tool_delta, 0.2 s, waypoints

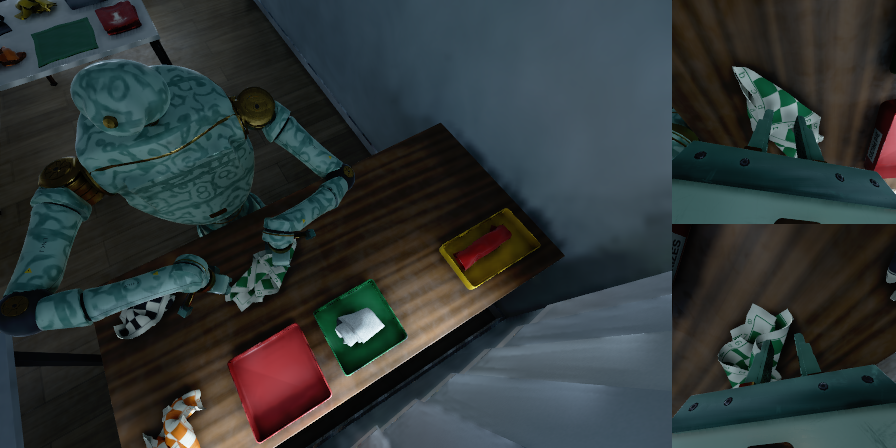R -350 910 205, 3 100 5, -99 2 14, 30. L -170 907 304, -11 99 -1, 9 0 -100, 30. Base. Camera 1005, 0 91 42, 100 0 0

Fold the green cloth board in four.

R528515503498503481500 L488522501500500501500 B500500500
